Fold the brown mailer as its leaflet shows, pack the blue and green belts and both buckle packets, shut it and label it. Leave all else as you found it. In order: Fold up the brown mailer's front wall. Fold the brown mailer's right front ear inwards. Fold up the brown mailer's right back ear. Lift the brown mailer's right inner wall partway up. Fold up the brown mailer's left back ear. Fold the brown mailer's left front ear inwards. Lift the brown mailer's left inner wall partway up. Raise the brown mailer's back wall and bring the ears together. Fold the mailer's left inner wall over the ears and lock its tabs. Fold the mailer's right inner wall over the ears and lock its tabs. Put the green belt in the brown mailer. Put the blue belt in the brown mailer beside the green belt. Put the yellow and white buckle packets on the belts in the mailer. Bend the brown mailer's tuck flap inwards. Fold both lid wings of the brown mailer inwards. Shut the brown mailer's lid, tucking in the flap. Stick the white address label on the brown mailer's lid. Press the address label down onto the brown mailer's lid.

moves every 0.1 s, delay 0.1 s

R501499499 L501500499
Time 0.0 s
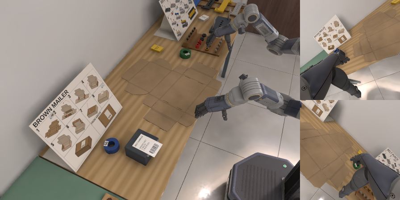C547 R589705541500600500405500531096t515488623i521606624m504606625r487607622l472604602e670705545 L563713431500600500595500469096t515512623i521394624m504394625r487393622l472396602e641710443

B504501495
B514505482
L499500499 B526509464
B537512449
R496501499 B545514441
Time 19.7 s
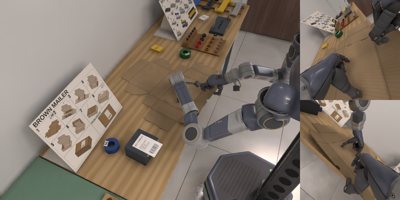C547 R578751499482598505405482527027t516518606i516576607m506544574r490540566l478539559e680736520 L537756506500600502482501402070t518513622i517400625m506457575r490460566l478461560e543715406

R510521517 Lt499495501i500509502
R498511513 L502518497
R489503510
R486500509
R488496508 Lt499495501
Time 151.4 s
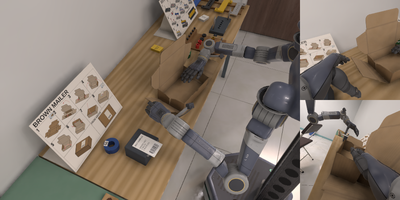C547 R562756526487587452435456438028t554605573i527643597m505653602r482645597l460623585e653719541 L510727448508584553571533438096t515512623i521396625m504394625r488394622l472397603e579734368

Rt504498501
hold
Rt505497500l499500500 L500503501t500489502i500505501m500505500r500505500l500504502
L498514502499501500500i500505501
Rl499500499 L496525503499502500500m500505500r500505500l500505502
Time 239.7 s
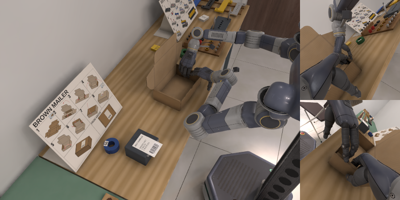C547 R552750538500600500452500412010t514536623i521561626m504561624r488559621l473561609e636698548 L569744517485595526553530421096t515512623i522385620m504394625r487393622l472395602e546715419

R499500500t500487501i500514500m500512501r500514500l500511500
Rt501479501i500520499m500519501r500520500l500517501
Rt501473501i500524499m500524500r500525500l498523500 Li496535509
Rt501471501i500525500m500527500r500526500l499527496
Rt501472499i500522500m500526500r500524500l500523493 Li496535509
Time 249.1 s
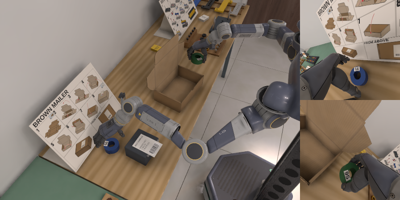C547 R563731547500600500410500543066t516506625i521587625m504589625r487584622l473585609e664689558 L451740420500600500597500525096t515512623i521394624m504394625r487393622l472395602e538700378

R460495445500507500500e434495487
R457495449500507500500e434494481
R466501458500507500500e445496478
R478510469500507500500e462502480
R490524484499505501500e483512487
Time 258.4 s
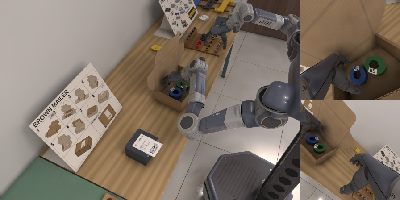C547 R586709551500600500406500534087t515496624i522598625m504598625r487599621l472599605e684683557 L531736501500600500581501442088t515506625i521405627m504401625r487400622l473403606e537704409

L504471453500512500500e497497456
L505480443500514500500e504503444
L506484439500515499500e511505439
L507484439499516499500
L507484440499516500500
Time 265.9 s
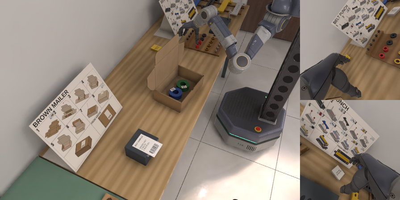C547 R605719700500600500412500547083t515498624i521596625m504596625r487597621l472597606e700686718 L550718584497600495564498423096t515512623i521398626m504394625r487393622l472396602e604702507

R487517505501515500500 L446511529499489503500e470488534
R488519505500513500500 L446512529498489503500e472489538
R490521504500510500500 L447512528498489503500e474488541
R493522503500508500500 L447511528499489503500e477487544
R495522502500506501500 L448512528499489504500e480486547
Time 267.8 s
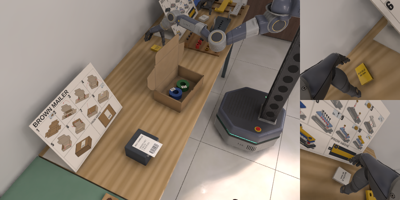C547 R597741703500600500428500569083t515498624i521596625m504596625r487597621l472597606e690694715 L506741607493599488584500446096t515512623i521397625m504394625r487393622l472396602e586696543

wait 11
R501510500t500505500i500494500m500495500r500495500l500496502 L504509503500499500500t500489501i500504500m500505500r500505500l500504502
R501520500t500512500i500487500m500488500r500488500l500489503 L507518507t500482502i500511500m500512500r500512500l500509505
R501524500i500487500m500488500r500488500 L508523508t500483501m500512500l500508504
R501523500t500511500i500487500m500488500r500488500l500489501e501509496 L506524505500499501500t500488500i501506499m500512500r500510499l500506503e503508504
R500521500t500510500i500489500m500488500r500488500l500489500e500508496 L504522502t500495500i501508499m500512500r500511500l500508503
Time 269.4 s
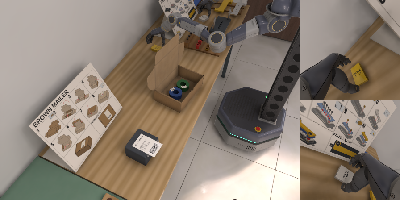C547 R597749703500600500428500569061t515508625i521583625m504585625r487585621l473586609e691699713 L508749610493599488585500447073t516495624i520408626m504406625r487405622l472404607e588700545

R501518500t500510500i500495500m500495500r500495500l500496500e500508496 L502519500t499497500i500504500m500505500r500510500l500509502
R501511499t500503500i499500500m500495500r500495500l500496500 L501511499i500504500m500505500r500505500l500503501
Rt500500499i500498500m500500499r500495500l500496500 Lt500493500i500499500m500501500r500503500l500503500
Rt500504499i500495499m500498499l500495500 Lt501489500i500501500m500502500r500501500l500502500
Rt500509499i500493499m500498499r500499500 Lt501484499i500504500m500503499
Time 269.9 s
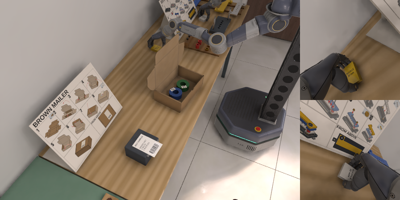C547 R597755704500600500428500569048t515514624i521577625m504577625r487576622l473576609e692701712 L508755610492599488585501447067t515493624i521411625m504411625r487413622l472412609e588702545

Rt500511499r501499500 Lt501485499
Rt500512499i500494500m500497500l500498500 L501502499500500499500m500504500
Rt501512499m500496500l500497500 Lt501487499i500505500r500503500
hold
Ri500494499
hold
R501499499 L501500499
R501492499 L501489499
R500482499 L501474499
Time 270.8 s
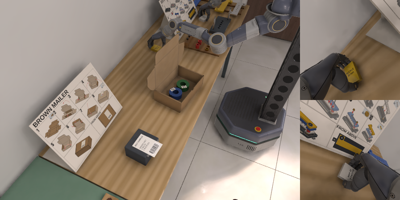C547 R598755703500600500428500569046t516515624i521575625m504576625r488576622l473572609e692701712 L508755610492599488585500447065t516491624i521411625m504411625r487413621l473414609e588701545

R501474499 L504457498
R504471498500499500500e498485506 L511449495
R505467498500498500500e499482507 L527455489501502499500
R506465497500497500500e501483506 L543465484502503498500t499488500i500506501m501506500r501502500e507499465
R513466493500494500500e509486506 L552474479502503498500e513505461
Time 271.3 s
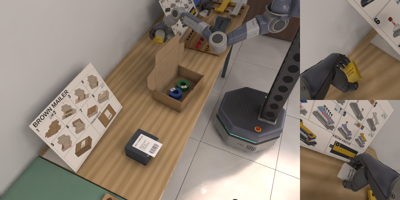C547 R599740703500600500426500568045t516515624i521575625m504576625r488576622l473572609e692693716 L516733607493599489584500446065t516491624i521411625m504410626r487415621l472414609e588697534

R522469489500490500500e518488506 L557480477502503498500e517509462
R527471487500488500500e524488506 L559482477502503497500e519510465
R529473486500487500500e526489504 L559482478502504497500e519509469
R530475485500486500500e528490503 L559482478502504497500e520508472
R531475485500485500500 L558482478502504497500e521508473
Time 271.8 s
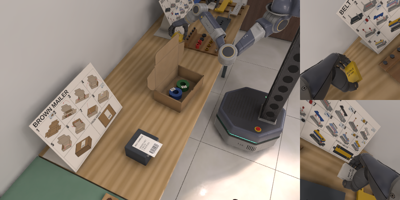C547 R611724696500600500414499551045t516515624i521575625m504576625r488576622l473572609e706687718 L547722595495600494580500440065t515491625i521411626m504411626r488416621l472414609e599702514

R530477485500486500500 L558482477502504497500e521506476
R528479486499487499500 L558482478502503497500e520505478
R524481488499488499500 L555483479502503497500e519503481
R521484490500490500500 L550485481502503497500e518502483
R518487491500492500500 L540488485502503498500e514501488
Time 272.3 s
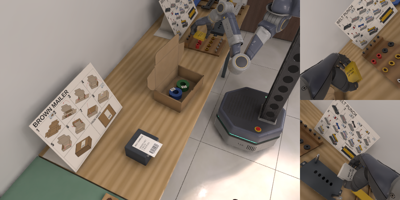C547 R625713690500600500405500530045t516515624i521575625m504576625r488576622l473572609e718684717 L575713584498600498577500436065t515491625i521411626m504411626r488416621l472414609e609704504

R514489493500494500500 L528491490
R508494496500496500500 L515495495
R502498499 L505499498500501499500
Lt501488499m500506499
L500500500500500499500
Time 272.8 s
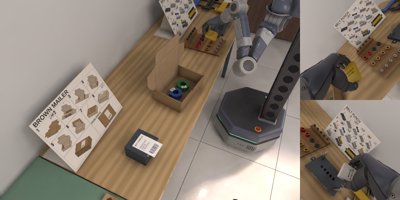C547 R631709687499600500402499520045t516515624i521575625m504576625r488576622l473572609e723683716 L588709579499600500575500433065t515491625i521411626m504411626r488416621l472414609e613705500

L501499500
hold
hold
hold
R501500499
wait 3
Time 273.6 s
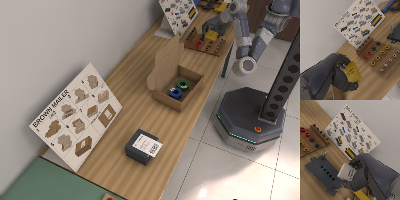C547 R631709686500600500402499520045t516515624i521575625m504576625r488576622l473572609e723683716 L588709579500600500575500434065t516491624i521411626m504411626r488416621l472414609e613705500

B500502500
B499506499
B497513498
B496520497
R500498496 B495526496
B494532496
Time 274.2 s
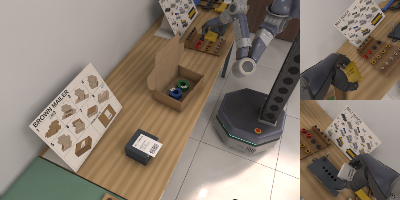C547 R630709681499600500402499521045t516515624i521575625m504576625r488576622l473572609e722683708 L586709574500600499574500433065t516491624i521411626m504411626r488416621l472414609e610705492

Rm500496499r499498499 B492538495
B491544494
B491549493
B490553492
B489557492
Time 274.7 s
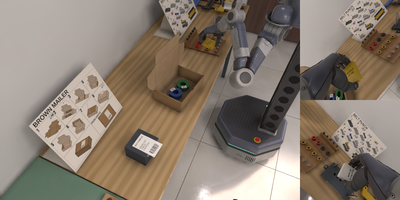C547 R625709659499600500403499523045t516515624i521575625m504575625r487575621l473572609e718683683 L580709553500600499573500431065t516491624i521411626m504411626r488416621l472414609e601705470

B488561492
B488564491
B487566490
B487568490
B487569491
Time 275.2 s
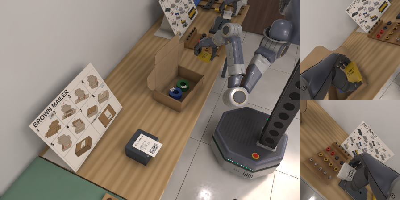C547 R618709627500600500404499526045t516515624i521575625m504575625r487575621l473572609e711683647 L568709523500600500570500429065t516491624i521411626m504411626r488416621l472414609e586705438

B487570490
B486570490
B486569490
B487567491
Rt499511499r500499500 B488565491
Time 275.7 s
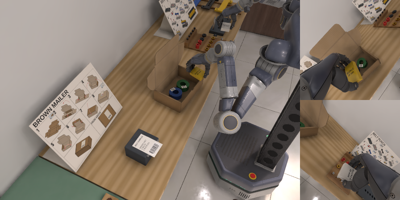C547 R608709592500600500405499530045t516515624i521575625m504575625r487575621l473572609e702683609 L555709490500600500568500426065t516491624i521411626m504411626r488416621l472414609e570705405

B488562491
B489559492
B489555492
B490551493
B491546493
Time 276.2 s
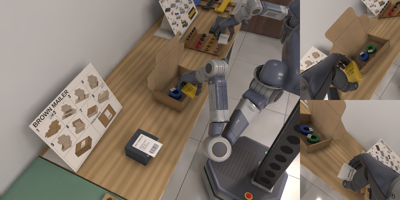C547 R599709562500600501406500533046t515515625i521575625m504575625r487575621l473572609e694683577 L542709462500600500565500424065t516491624i521411626m504411626r488416621l472414609e555705378

B492541494
B493536495
B494530496
B496523497
R502500501499500500500 B497516498
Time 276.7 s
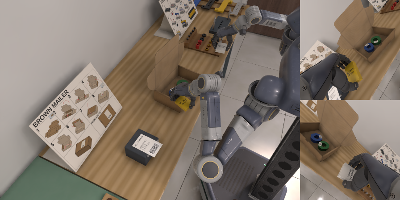C547 R593709544500600501406500535046t515515625i521575625m504575625r487575621l473572609e688683559 L534709445500600500564500423065t516491624i521411626m504411626r488416621l472414609e546705362

B498509499
hold
hold
hold
hold
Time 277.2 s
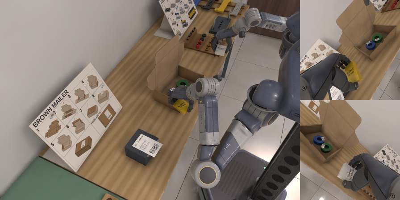C547 R592709542500600500406500535046t515515625i521575625m504575625r487575621l473572609e687683557 L533709443500600500563500423065t516491624i521411626m504411626r488416621l472414609e545705360

hold
hold
R501499499
hold
hold
L500503512500498501500
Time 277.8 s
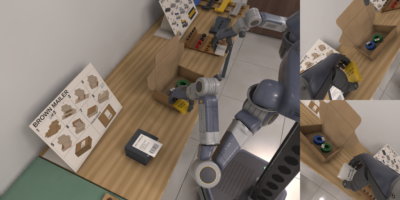C547 R592709542500600500406500535046t515515625i521575625m504575625r487575621l473572609e687683557 L533709443500600500563500423065t516491624i521411626m504411626r488416621l472414609e545705360

L500507526499496501500
L499511541498495502500
L498514551498494502500
L499516557498493503500
L499517559497492503500e475488564
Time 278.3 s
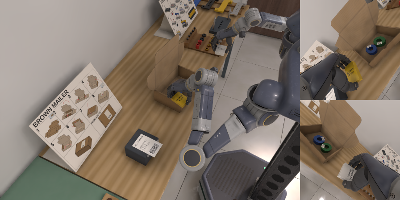C547 R592709542500600500406500535046t515515625i521575625m504575625r487575621l473572609e687683557 L532715462498600496570499429065t516491624i521411626m504411626r488416621l472414609e530700383

L499517560497492503500e483488567
L499517560498492503500e491491565
L498519558499492503500e500495562
L498523553499493503500e506499554
L499531535499495502500e508507532
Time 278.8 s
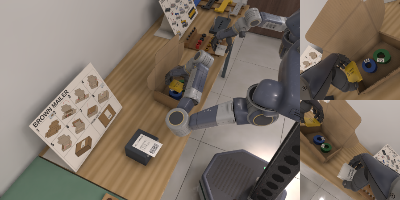C547 R592709542500600500406500535046t515515625i521575625m504575625r487575621l473572609e687683557 L531726495493599490580499440065t516491624i521411626m504411626r488416621l472414609e527696417

L499538515e508514511
L499536504e506516499
L499529499e505514496
L500522498e504511496
L501517499e504508497
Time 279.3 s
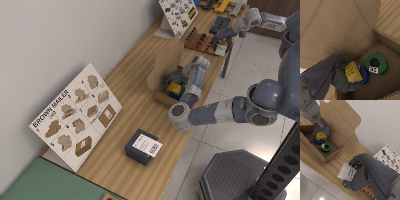C547 R592709542500600500406500535046t515515625i521575625m504575625r487575621l473572609e688683557 L530744502492599489582500443065t516491624i521411626m504411626r488416621l472414609e530703419

L500509499
hold
hold
hold
Lt499491500i500504500m500504499r500500501
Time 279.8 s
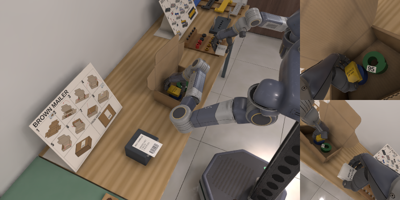C547 R592709542500600500406500535046t515515625i521575625m504575625r487575621l473572609e688683557 L530746502491599489582501443065t516491624i521411626m504411626r488416621l472414609e530704418

Lt500497500i500501500m500501500
Lt500501500i500499500m500499500r500499500l500499500
Lt500502500i500498500m500498500r500497500l500498500
Lt500503500i500497500m500497500r500496500l500497500
Lt500504500i500496500m500496500r500495500l501498500
